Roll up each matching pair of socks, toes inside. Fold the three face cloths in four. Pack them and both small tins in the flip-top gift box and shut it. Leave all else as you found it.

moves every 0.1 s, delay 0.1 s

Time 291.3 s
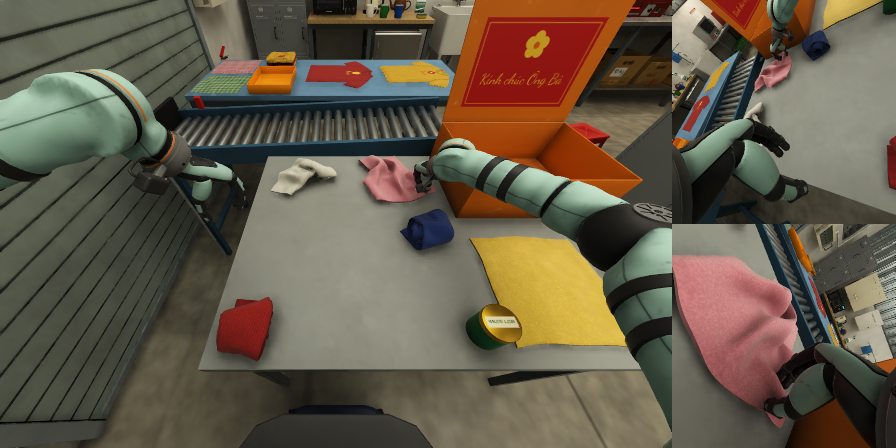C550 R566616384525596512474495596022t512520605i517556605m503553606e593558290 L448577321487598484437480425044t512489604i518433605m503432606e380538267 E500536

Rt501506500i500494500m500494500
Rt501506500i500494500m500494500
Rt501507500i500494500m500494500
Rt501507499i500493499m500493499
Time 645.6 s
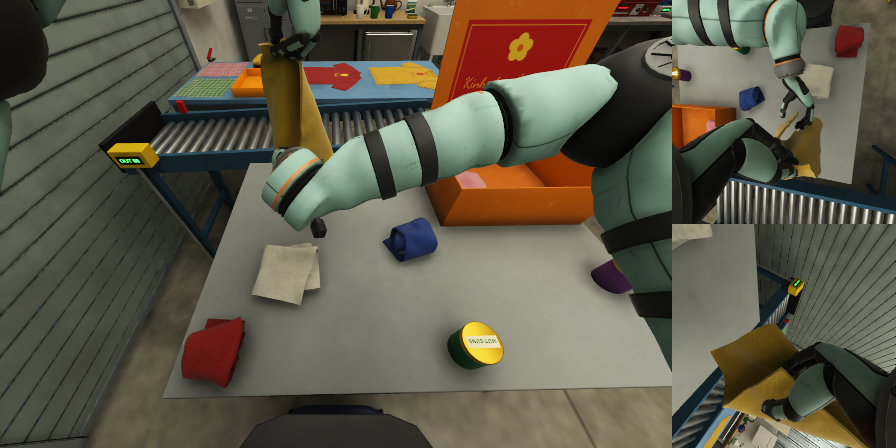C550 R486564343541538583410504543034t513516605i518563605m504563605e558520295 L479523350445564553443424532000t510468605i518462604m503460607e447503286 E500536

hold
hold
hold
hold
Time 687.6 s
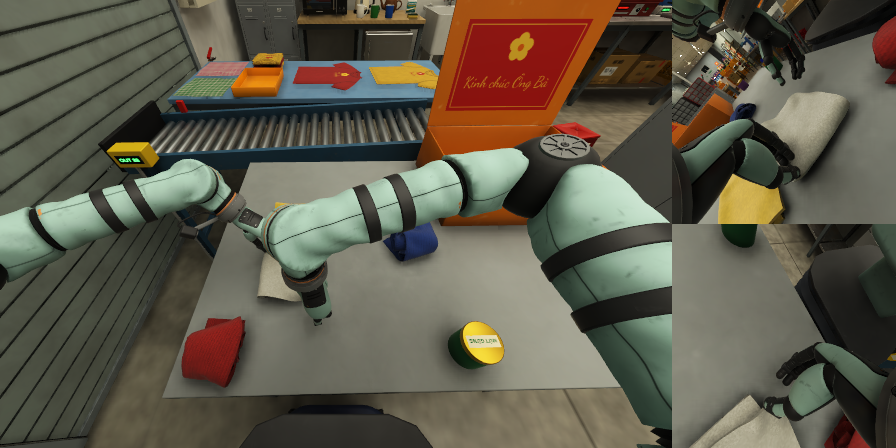C550 R491606293487587548522549416030t513518604i517560605m503561605e558541299 L460612323505600499402505519010t513472605i517450605m504449605e388558277 E500536

R504488504496511499500 L501494498t500517500i500483500m500477499
R504486505495512499500 L500493498t500514500i500486500m500478498
R504485506494514500500 L500492498500499499500t500509500m500493500
R505485507494515500500 L500492498m500502501
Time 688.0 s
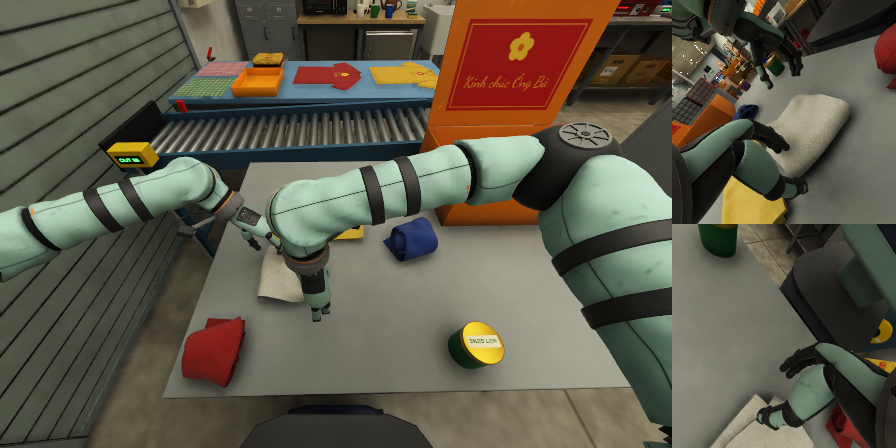C550 R492602295495590543508543410054t513506604i517573605m503573605e559538299 L460610322506600499402506518049t513489605i517432605m504424604e388558276 E500536

R505486508494515500500 L501493497500499499500m500506501
R504487508494515500500 L501493497
R503489508494515500500 L500493497500499499500
R502491509495515501500 L500493497500499499500
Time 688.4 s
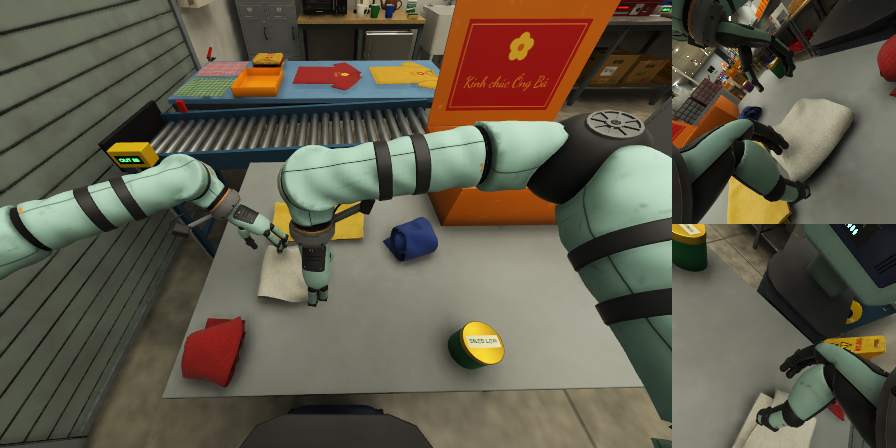C550 R494597298504594535489535407055t513506604i517573605m503573605e563535298 L460608321507600499402508517050t513492605i517430605m504428605e386556275 E500536

R501494510496514501500 L501494497500499499500
R501496510496513501500 L501494496500499499500
R500496511495513502500 L501494496500498499500
R500496513496514503500 L501494496500498498500
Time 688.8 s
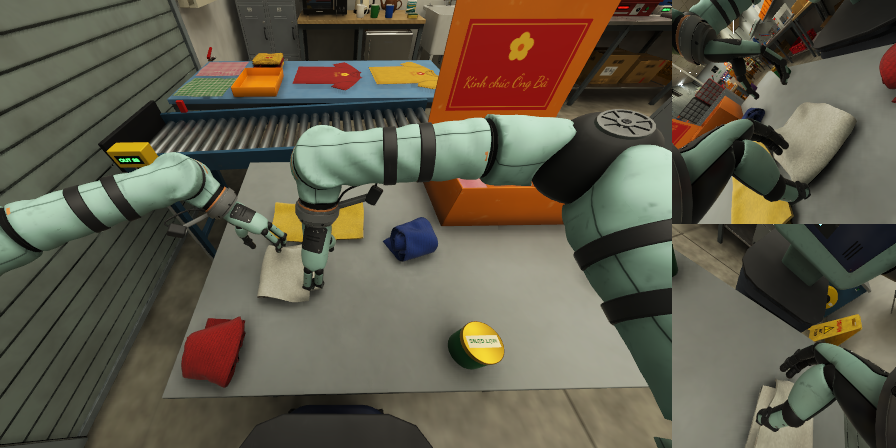C550 R494594303510596525466527410055t513506604i517573605m503573605e565534298 L460605320509600499402509515050t513492605i517430605m504429605e385555274 E500536

R500497514496514503500 L501494495
R500497515496514503500 L501495494499499499500
R500496516496515503500 L501495494499498498500
R500497516496515503500 L501495494500498498500
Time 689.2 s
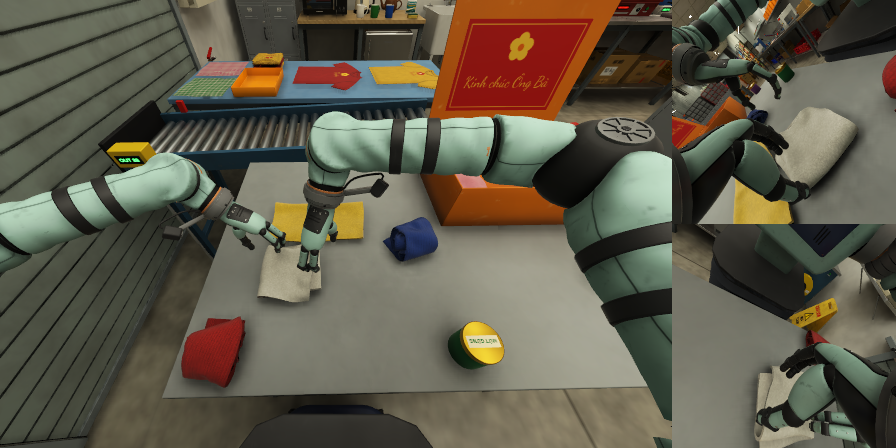C550 R494593310510598516446519418055t513506604i517573605m503573605e566536298 L460603318512599498401512512050t513492605i517430605m504429605e383555272 E500536

R500497517496514503500e501503500 L501494494500498498500
R500497517497514503500 L502495493500498498500
R500497517497515503500 L502495493500498498500
R500498518497515504500e502515501 L501496493
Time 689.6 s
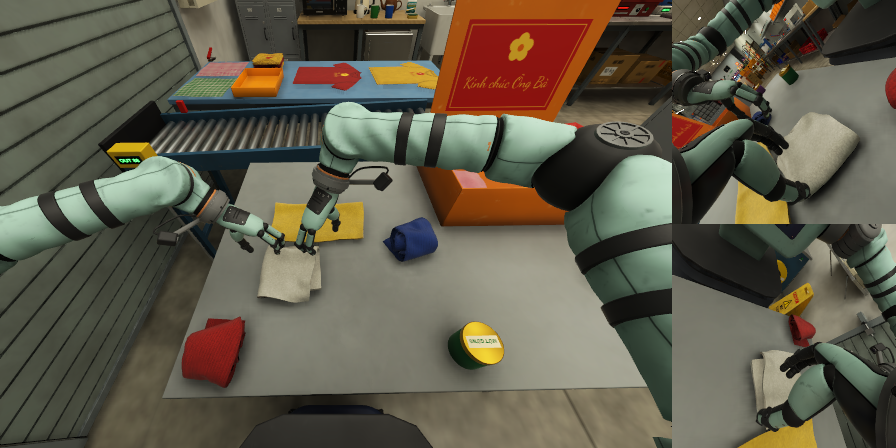C550 R493593316509599509431513429055t513506604i517573605m503573605e567537298 L461602316515599499402515509050t513492605i517430605m504429605e381554270 E500536

R499498518498514504500e501516501 L501496493500499498500
R499499517498514503500e500513501 L502497493500498498500
R499499517499514503500e500513501 L502498493499498498500
R499498517500514503500e500511501 L501498493499498498500
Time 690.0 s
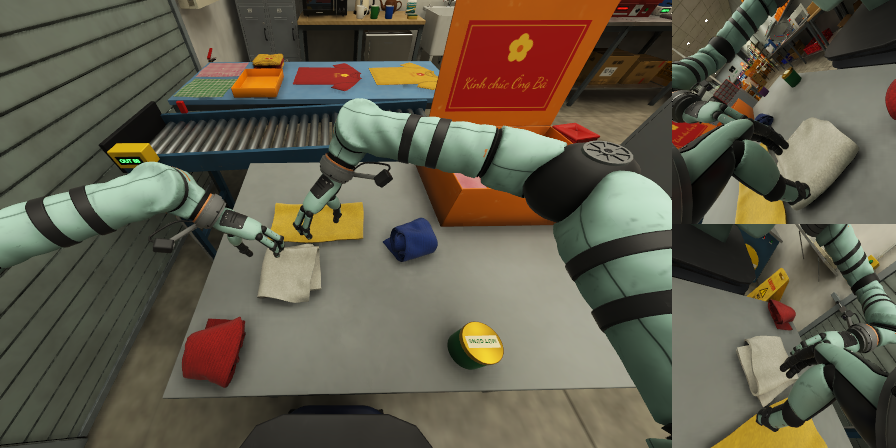C550 R492593326505600502415505448055t513506604i517573605m503573605e568542298 L461601314518598499402518506050t513492605i517430605m504429605e380554267 E500536

R498501518500514503500e498508500 L502498493500498498500
R495505519499515503500e495507500 L502500492500498498500
R493509519499516503500 L502502491500497498500
R491514520500517503500 L502503491500497498500
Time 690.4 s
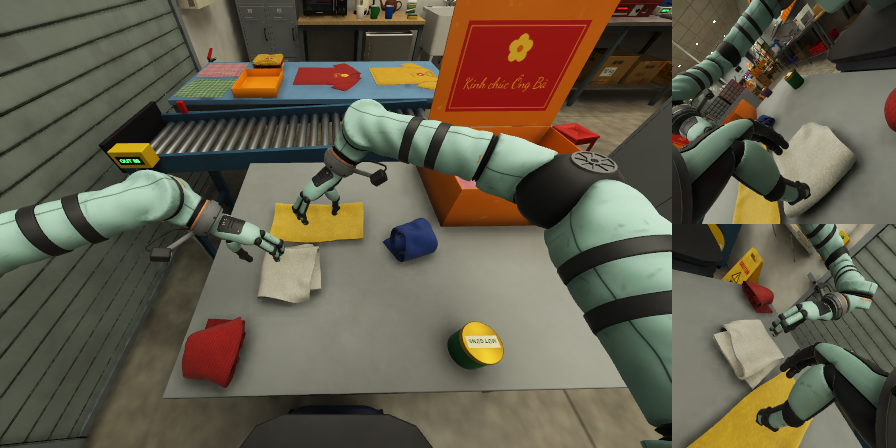C550 R490595334501600500405501469055t513506604i517573605m503573605e568546299 L462602311521598499402521503050t513492605i517430605m504429605e378554265 E500536

R490515520501517503500 L503503492500498498500
R490515518501515503500 L502504492500498499500
R492512514500512502500 L502503493500498499500
R494509510500509502500 L502502495500498499500
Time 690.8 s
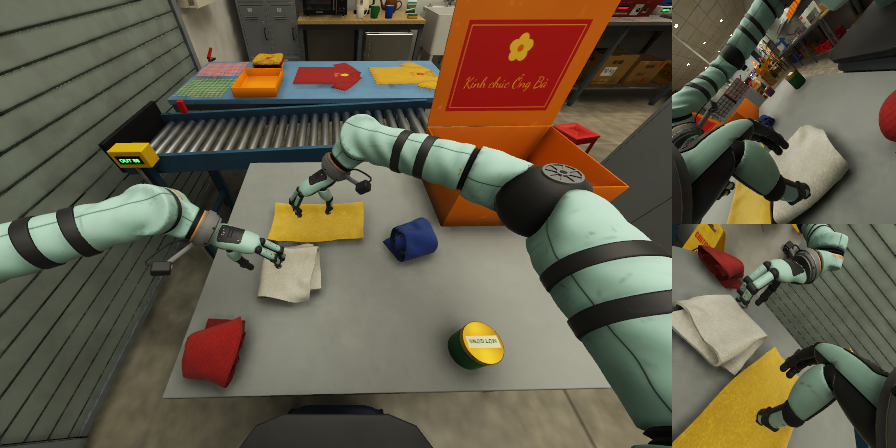C550 R485602343497600499400497492055t513506604i517573605m503573605e564550299 L462604307523597500403523499050t513492605i517430605m504429605e376554262 E500536

R497504505501505501500 L501500496
hold
hold
hold
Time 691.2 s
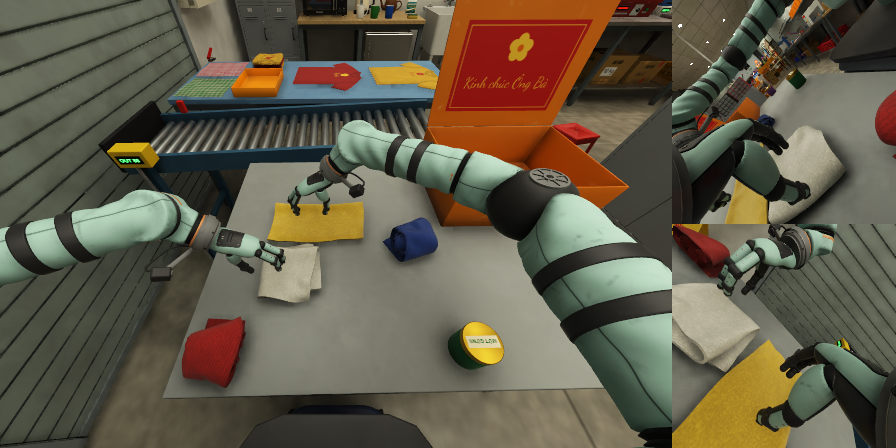C550 R484604346496600500400496498055t513506604i517573605m503573605e562552299 L462604306524597501403524498050t513492605i517430605m504429605e376554261 E500536

hold
R501505499 L501503500500501500500
R501510498 L500508500
R502512498 L499511499500501500500
R502512498 L499511499
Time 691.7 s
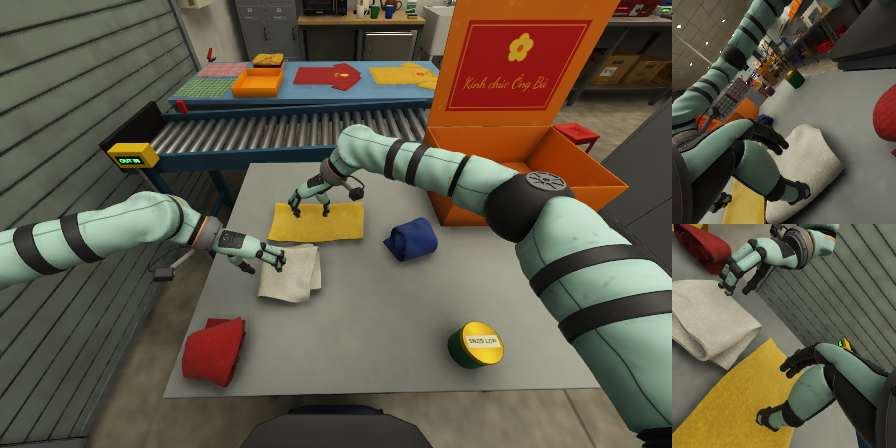C550 R484606346496600500400496498055t513506604i517573605m503573605e562554299 L462606307524597500403524499050t513492605i517430605m504429605e376556261 E500536

R501510499 L500508499
R501507499 L501506499
R501506498 L501505499
R501505498 L501504499
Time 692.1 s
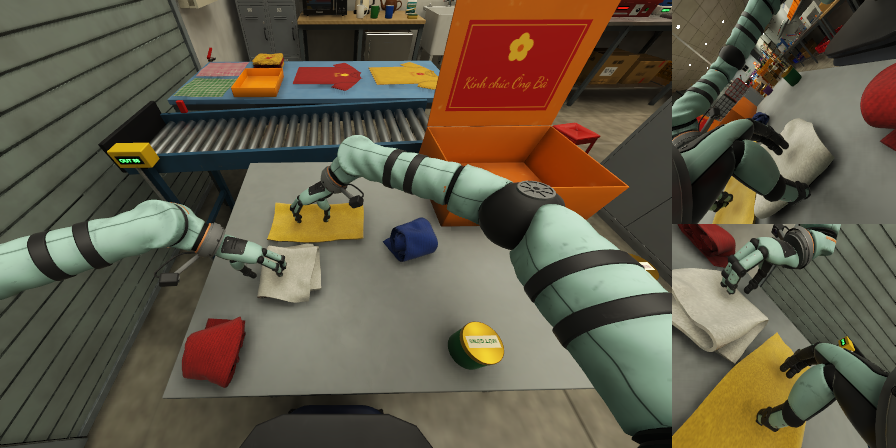C550 R484611346496600500400496498055t513506604i517573605m503573605e561557298 L462611307524597500403524500050t513492605i517430605m504429605e376559261 E500536

R501503499 L501503499
R501502499 L501502499
hold
hold
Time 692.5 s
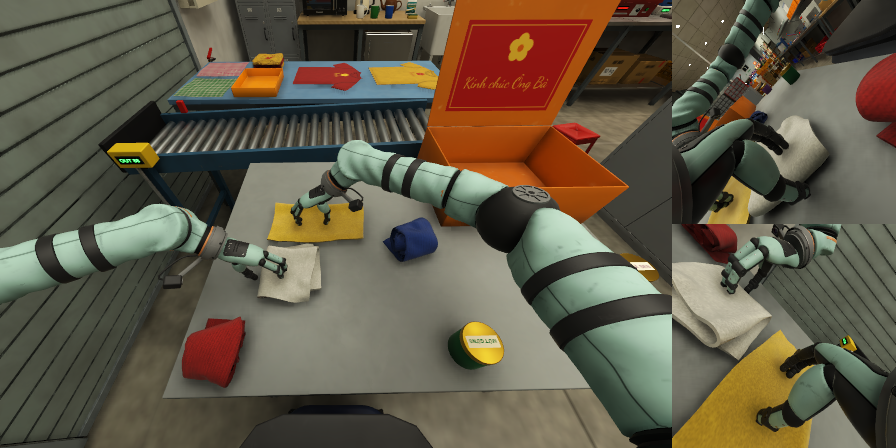C550 R484613346496600500400496498055t513506604i517573605m503573605e561558298 L462613307524597500403524500050t513492605i517430605m504429605e376560261 E500536

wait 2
Rt500504500i500497500m500497500
Rt500506500i500495500m500495500
Ri500495500m500495500
Rt500505500i500495500m500495500
Rt500504500i500495500m500495500
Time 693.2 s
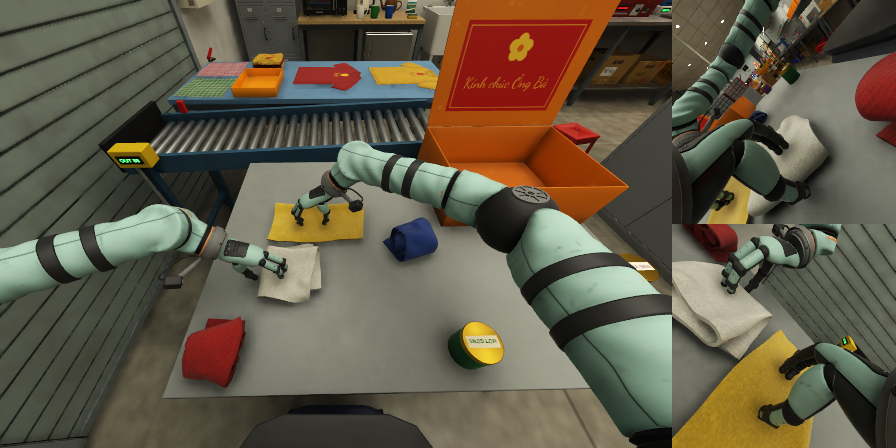C550 R484614346496600500400496498046t513510604i517569605m503569605e561558298 L462613307524597500403524500050t513492605i517430605m504429605e376560261 E500536

Rt499504500i500495500m500495500
Rt499504500i500495500m500495500
Rt500504500i500495500m500495500
Rt500504500i500495500m500495500
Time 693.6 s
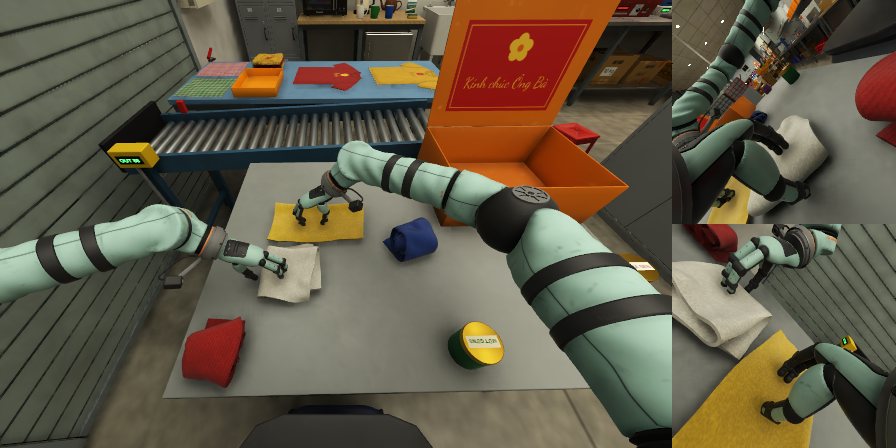C550 R484614346496600500400496498036t513515604i517563605m503563605e561558298 L462613307524597500403524500050t513492605i517430605m504429605e376560261 E500536

Rt500504500i500495500m500495500
Rt500504500i500495500m500495500
Rt500504500i500495500m500495500
Rt500504500i500495500m500495500
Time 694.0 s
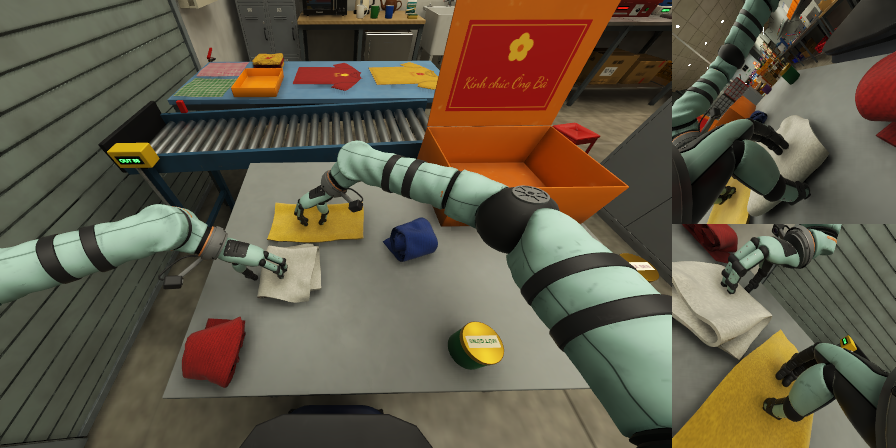C550 R484614346496600500400496498025t513519604i517557605m503557605e561558298 L462613307524597500403524500050t513492605i517430605m504429605e376560261 E500536

Rt500504500i500495500m500495500
Rt500505500i500495500m500495500
Rt500505500i500495500m500495500
Rt500505500i500495500m500495500
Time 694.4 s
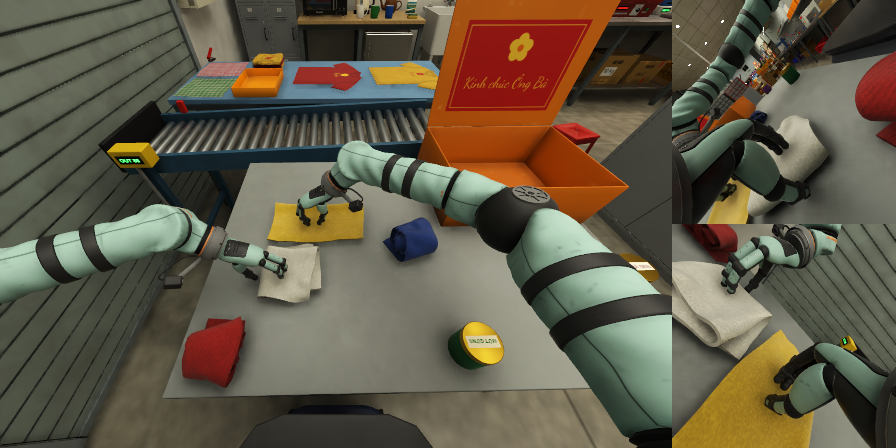C550 R484614346496600500400496498016t513523605i517551605m503551605e561558298 L462613307524597500403524500050t513492605i517430605m504429605e376560261 E500536

Rt500505500i500495500m500495500
Rt500505500i500494500m500495500
Rt500505500i500494499m500494500
R501500499t500505500i500494499m500494500
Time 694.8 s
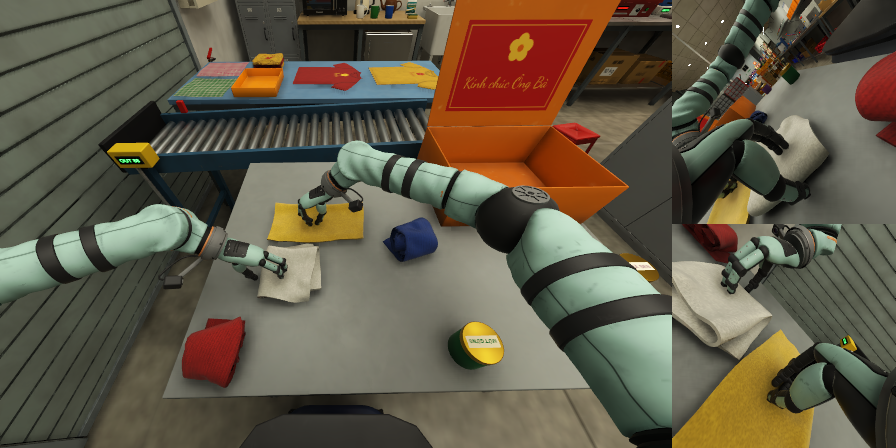C550 R484614346496600500400496498003t513529605i517545606m503545606e561558298 L462613307524597500403524500050t513492605i517430605m504429605e376560261 E500536

Rt500505500i500495499m500495500
R501500498t500506500
R501500498t500507499
Rt500508499m500499499
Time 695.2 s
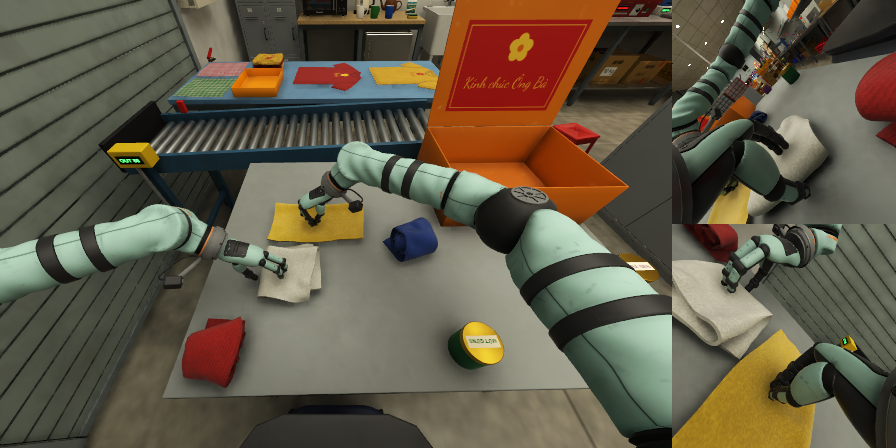C550 R484614346496600500400496498000t513533605i518541605m503539606e561559298 L462613307524597500403524500050t513492605i517430605m504429605e376560261 E500536

R501500499t502518493i499491496m501494497
Rt504531483i498481490m501489493
Rt507542473i496473483m502486491
R500500498t507539474m501487491
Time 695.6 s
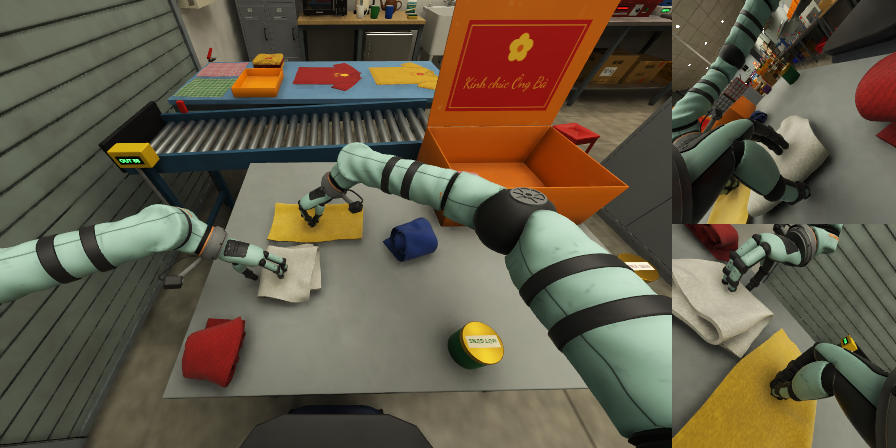C550 R484615346496600500400496498000t512538604i518541605m504537605e560559298 L462613307524597500403524500050t513492605i517430605m504429605e376560262 E500536

Rt507537476
R501500499
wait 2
R501500499
hold
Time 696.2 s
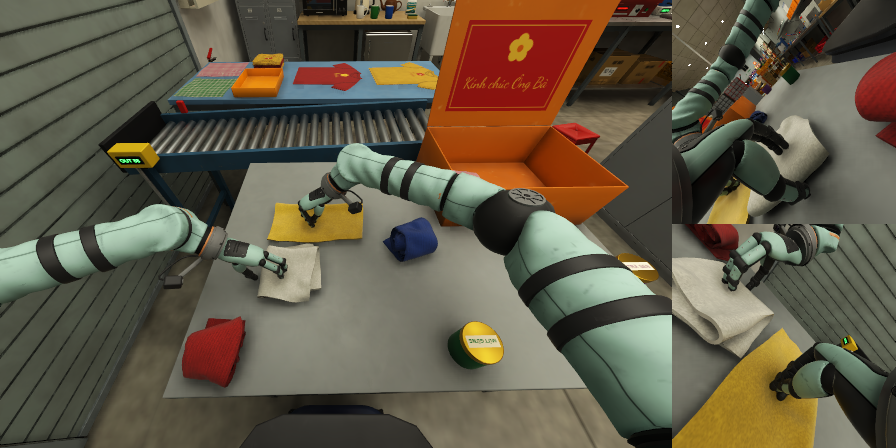C550 R484615346496600500400496498000t512543603i518539604m503536605e560559298 L462613307524597500403524500050t513492605i517430605m504429605e376560262 E500536

R501500498
Rt507533477
R501501499
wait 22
R501497498
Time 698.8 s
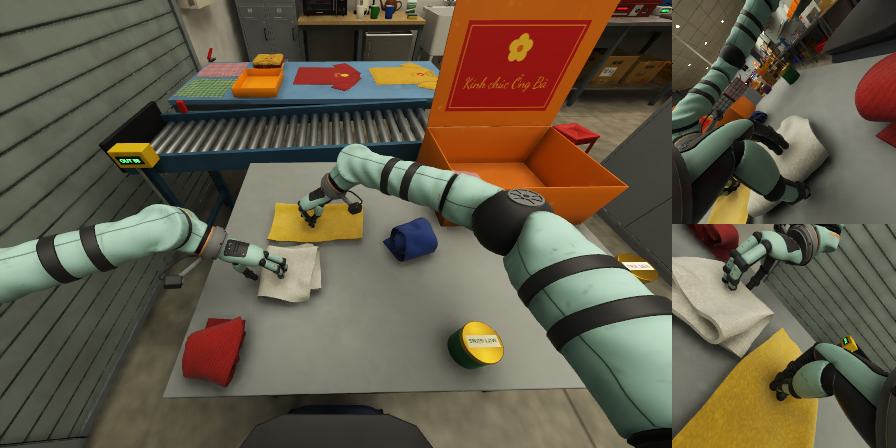C550 R484616346496600500400496498000t512544603i518539604m503536604e560560298 L462613307524597500403524500050t513492605i517430605m504429605e376560262 E500536

R502495498500501500500
R502494498
R501492498
hold
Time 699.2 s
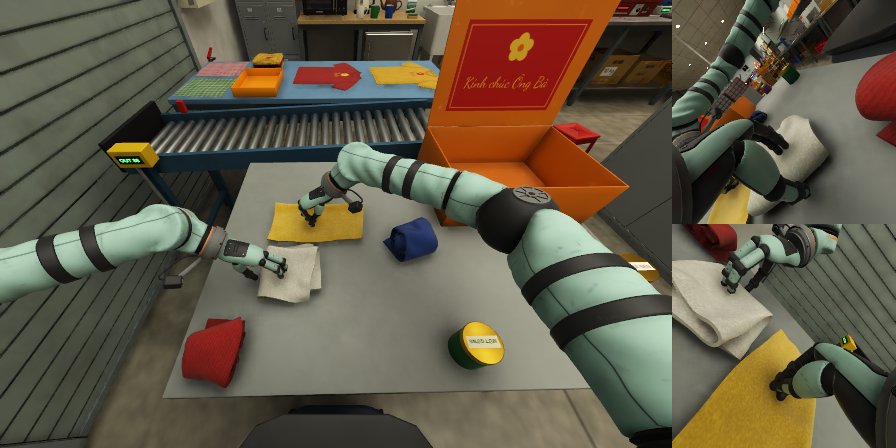C550 R484614345496600500400496499000t512544603i518539604m503536604e561559298 L462613307524597500403524500050t513492605i517430605m504429605e376560261 E500536

hold
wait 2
Rt501493502i500502501m500506501
hold
Rt501489503i500506502m499509502
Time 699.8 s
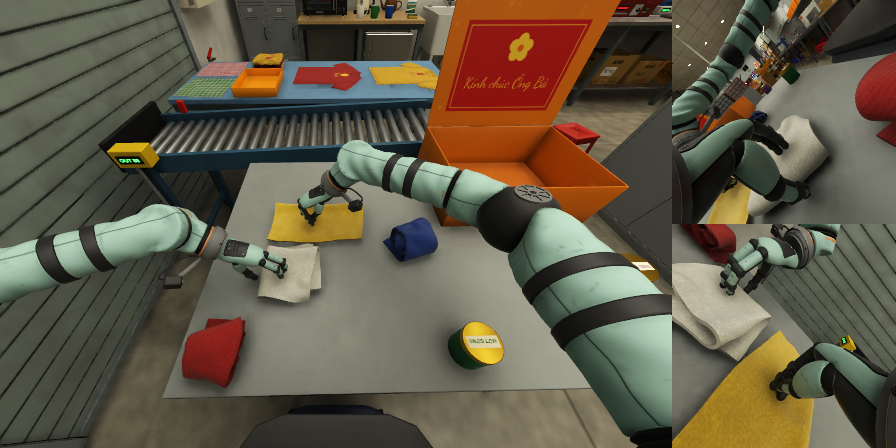C550 R484613345496600500400496499000t512543603i518541605m503537605e561558298 L462613307524597500403524500050t513492605i517430605m504429605e376560261 E500536

R501498498t499475503i502518503m499520504
Rt500462501i501534501m498536503
Rt500461498i500535498m500534500
Ri498524497
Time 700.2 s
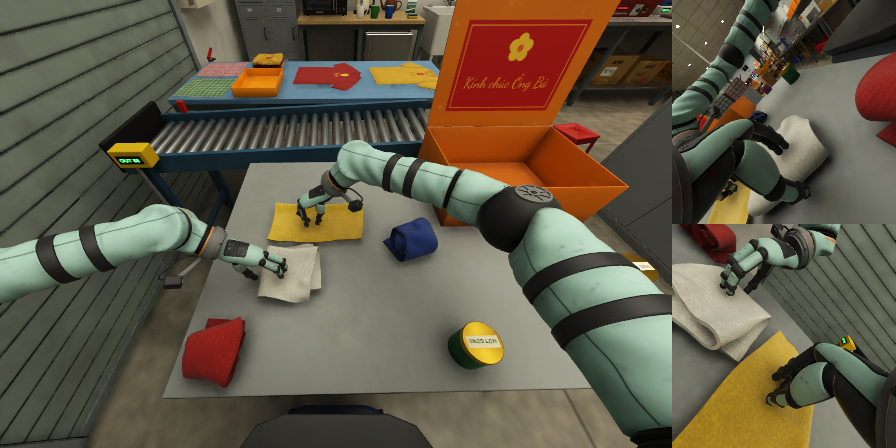C550 R484613345496600500400496499027t512520607i520561609m502558608e561558298 L462613307524597500403524500050t513492605i517430605m504429605e376560261 E500536

Rt500488498i498512497m501513497
hold
Rm501504499
hold
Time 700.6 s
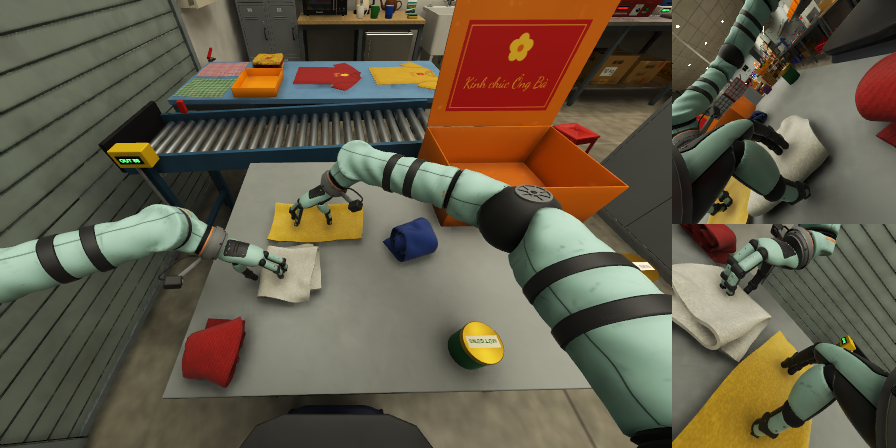C550 R484613345496600500400496499073t512496604i518581607m503582605e561558298 L462613307524597500403524500050t513492605i517430605m504429605e376560261 E500536

R501498498
hold
R502498498
R502498497
R501498497
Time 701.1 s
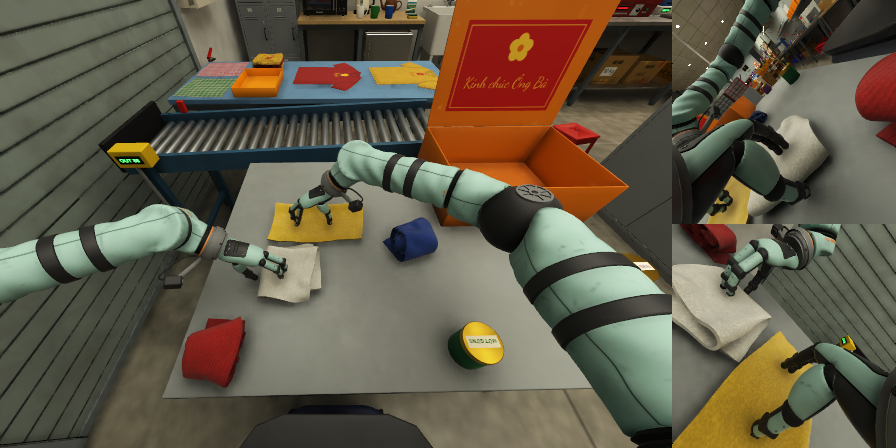C550 R484613345496600500400496499074t512495604i518580607m504583605e562558298 L462613307524597500403524500050t513492605i517430605m504429605e376560261 E500536

hold
R501498498
R501498497
R501498497
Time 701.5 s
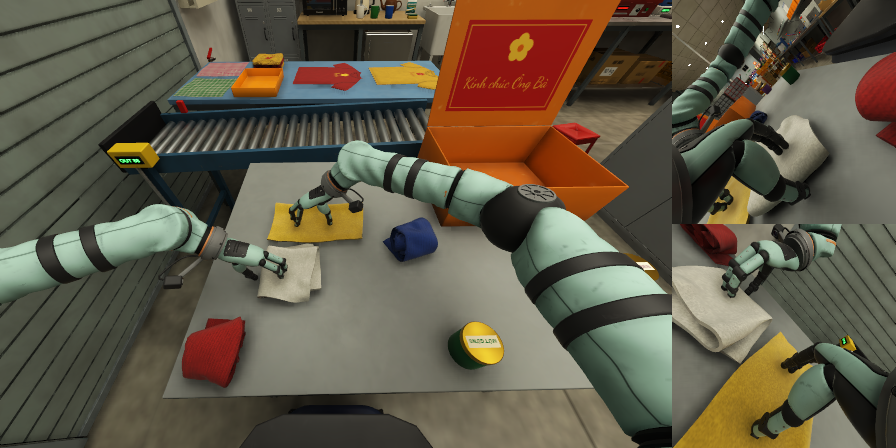C550 R484613344496600500400496499074t512495604i518580607m504583605e562558298 L462613307524597500403524500050t513492605i517430605m504429605e376560261 E500536

hold
R501498498
R501498497
hold
R502498498
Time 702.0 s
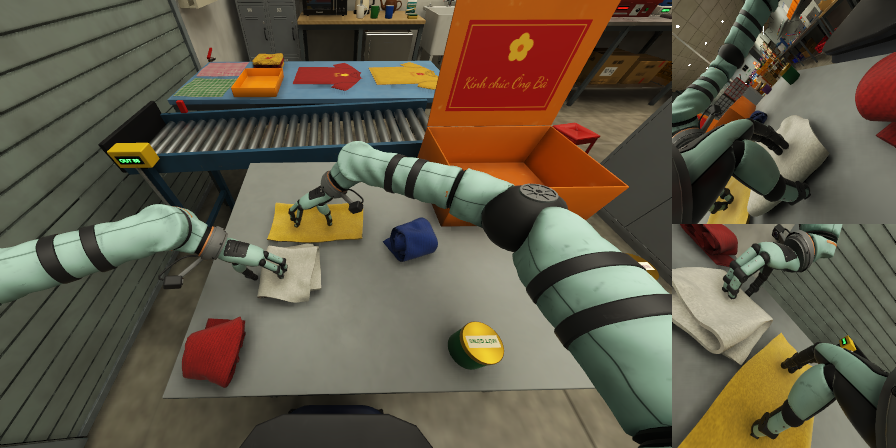C550 R484613344496600500400496499074t512495604i518580607m504583605e563558298 L462613307524597500403524500050t513492605i517430605m504429605e376560261 E500536

R502498498
R501498497
hold
hold
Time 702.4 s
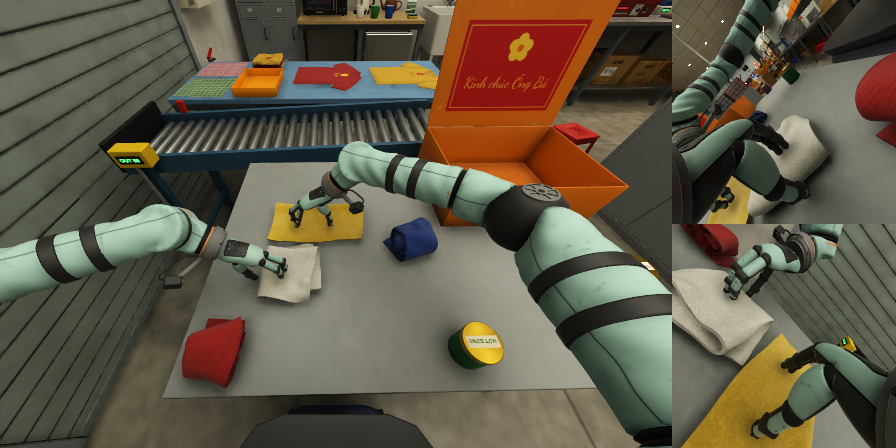C550 R484613343496600500400496499074t512495604i518580607m504583605e563557298 L462613307524597500403524500050t513492605i517430605m504429605e376560261 E500536

R501498498
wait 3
R501500499
R501501499
R501502498
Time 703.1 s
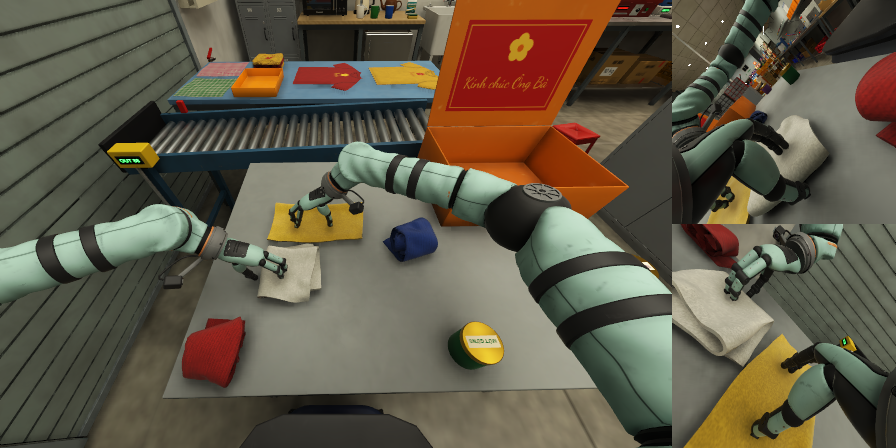C550 R485613343496600500400496499074t512495604i518580607m504583605e563558298 L462613307524597500403524500050t513492605i517430605m504429605e376560261 E500536

R501502498
R501502499
hold
hold
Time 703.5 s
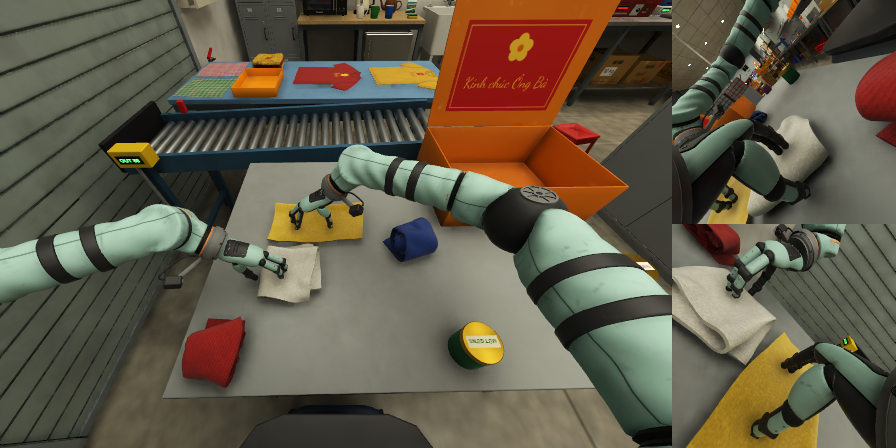C550 R484614343496600500400496499074t512495604i518580607m504583605e563559298 L462613307524597500403524500050t513492605i517430605m504429605e376560261 E500536

Rt501501500m500499500
R501499499t500506500i500502498m500495500
R501500499
R501501498t500507500m500495500
R501501498t500507500i500503498m500495500
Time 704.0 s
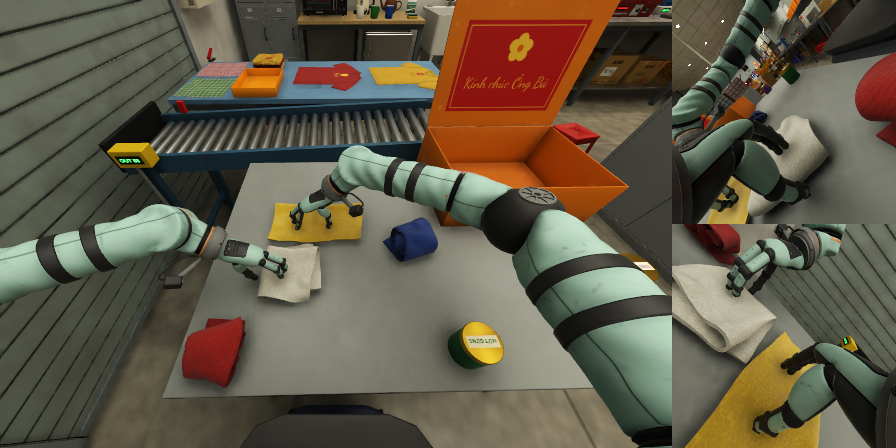C550 R484615343496600500400496499067t512500604i518580607m504579605e563559298 L462613307524597500403524500050t513492605i517430605m504429605e376560262 E500536

Rt500507500m500495500
R501501499t500507500i500505498m500495500
Rt500507500i500508498m500495500
R501501499t500506500m500495500
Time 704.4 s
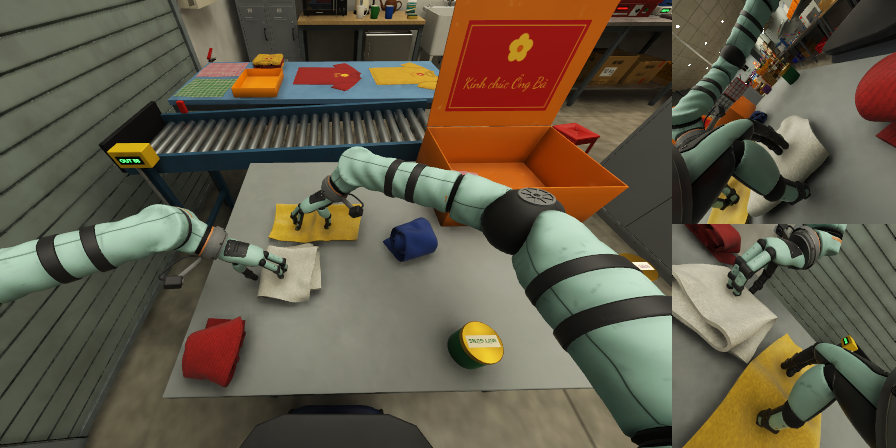C550 R484615343496600500400496499061t512504604i517580607m504576605e563559298 L462613307524597500403524500050t513492605i517430605m504429605e376560262 E500536

Rt501506500m500495500
Rt501506500m500495500
R500502499m500495500
R500502499500500500500t500506501m500495500
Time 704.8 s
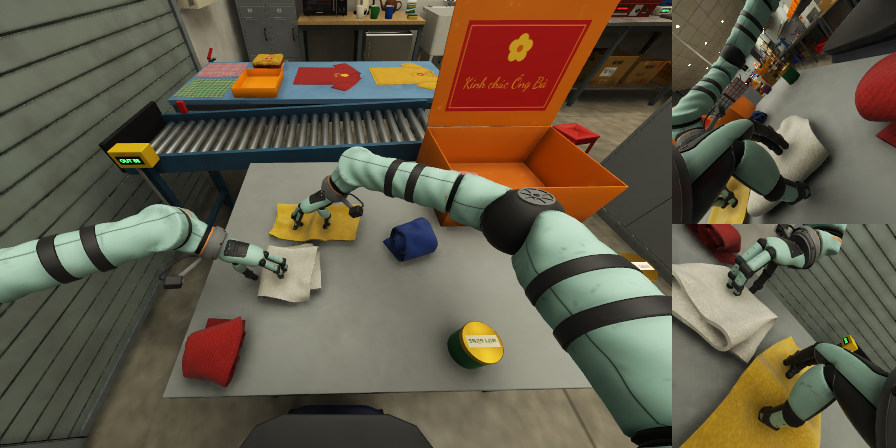C550 R485615343496600500400496499058t512509604i517587605m504571605e563559298 L462613307524597500403524500050t513492605i517430605m504429605e376560262 E500536

R501501498m500495500
Rm500495500
R501502499m500495500
Rt501503500m500495500
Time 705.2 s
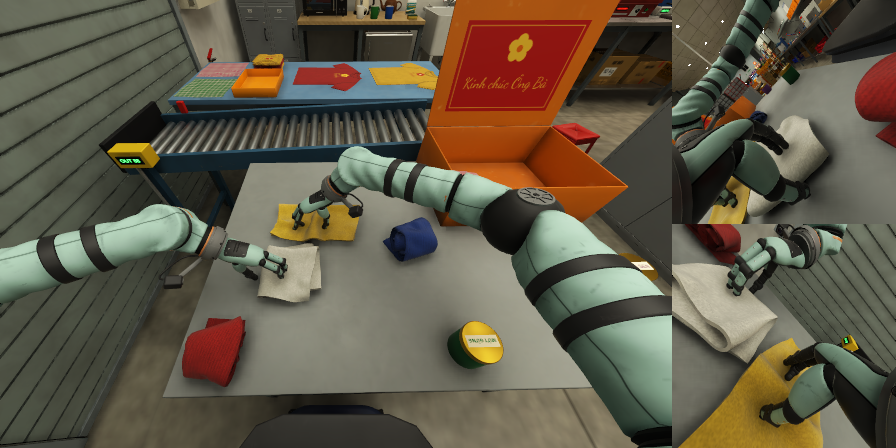C550 R485615343497600500400497499054t512511605i517587605m504568605e563559298 L462613307524597500403524500050t513492605i517430605m504429605e376560262 E500536

Rm500495500
Rt500498500m500495500
Rm500495500
Rm500494500
